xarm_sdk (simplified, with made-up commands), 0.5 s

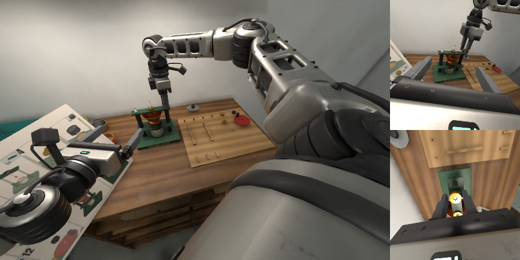R 539 -306 186, 0 0 -100, -93 37 0, 34. L 431 -88 241, 63 -76 -17, -77 -64 0, 106. Base. Head -44 44. Camera 99 -57 500, 52 -50 -69, -70 -72 0
right.set_servo_cartesian([539.0, -305.8, 186.0, 180.0, 0.0, -111.8])
right.set_gripper_position(261)
left.set_servo_cartesian([431.0, -88.2, 241.1, 178.4, -80.2, -48.5])
left.set_gripper_position(817)
base.move(0.0, 0.0, 0.0)
head.move(-44.0, 44.0)

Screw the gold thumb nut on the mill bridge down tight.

right.set_servo_cartesian([539.1, -305.5, 185.6, 180.0, 0.0, -52.5])
left.set_servo_cartesian([430.9, -88.3, 240.9, 178.4, -80.2, -48.4])
